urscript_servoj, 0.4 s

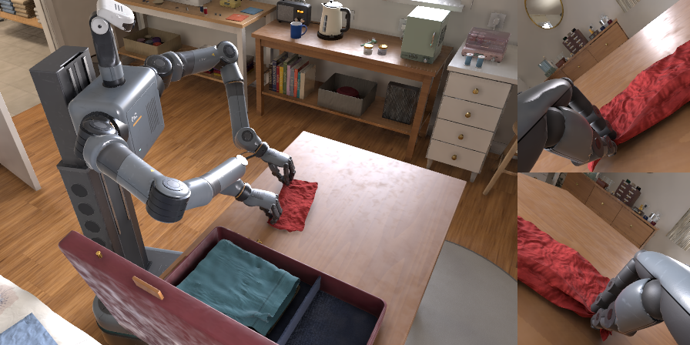R joints 71 47 -89 109 -162 66 -76, 544 -25 28, 27 10 -96, 96 -2 27, 0, tips 16 37 125, 24 51 125, 6 50 126, -13 47 121. L joints 66 70 -111 114 -20 -46 123, 560 165 27, 34 -5 -94, -93 15 -35, 0, tips 16 -38 125, 24 -51 125, 6 -50 124, -13 -47 121. Torso joints 606. Base. Camera 727 -1081 1054, -17 77 -62, 98 20 -2
servoj([1.2394, 0.8154, -1.5574, 1.9071, -2.8326, 1.1585, -1.3182]) # right
rq_move(255) # right
set_thumb([0.016, 0.037, 0.125]) # right
set_index([0.024, 0.051, 0.125]) # right
set_middle([0.006, 0.050, 0.126]) # right
set_ring([-0.013, 0.047, 0.121]) # right
servoj([1.1489, 1.2248, -1.9340, 1.9853, -0.3431, -0.8105, 2.1427]) # left
rq_move(255) # left
set_thumb([0.016, -0.038, 0.125]) # left
set_index([0.024, -0.051, 0.125]) # left
set_middle([0.006, -0.050, 0.124]) # left
set_ring([-0.013, -0.047, 0.121]) # left
set_torso([0.606])
set_base([0.000, 0.000, 0.0000])

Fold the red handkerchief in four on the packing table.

servoj([1.2868, 0.8484, -1.5312, 1.9046, -2.7126, 1.1346, -1.3840]) # right
rq_move(254) # right
set_thumb([0.019, 0.064, 0.115]) # right
set_index([0.023, 0.039, 0.120]) # right
set_middle([0.006, 0.041, 0.122]) # right
set_ring([-0.013, 0.048, 0.120]) # right
servoj([1.2491, 1.2528, -1.9483, 2.0345, -0.1385, -0.7638, 2.0182]) # left
rq_move(254) # left
set_thumb([0.019, -0.061, 0.116]) # left
set_index([0.023, -0.037, 0.120]) # left
set_middle([0.006, -0.045, 0.122]) # left
set_ring([-0.012, -0.047, 0.121]) # left
